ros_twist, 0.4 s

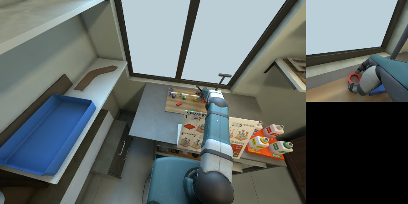R 851 -112 22, 40 38 -84, 69 -73 0, 18, tips 16 26 124, 16 75 125, 7 43 71. Base. Camera 13 187 855, 60 11 -79, 19 -98 0

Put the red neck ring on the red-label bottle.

twist: {linear: {x: -0.005, y: -0.005, z: 0.031}, angular: {x: 0.00, y: 0.00, z: 0.00}}
gripper: {position: 0.004}
thumb: {thumb_x: 0.000, thumb_y: 0.000, thumb_z: 0.000}
index: {index_x: 0.000, index_y: 0.000, index_z: 0.000}
middle: {middle_x: 0.000, middle_y: 0.000, middle_z: -0.013}
cmd_vel: {linear: {x: 0.000, y: 0.000}, angular: {z: 0.000}}
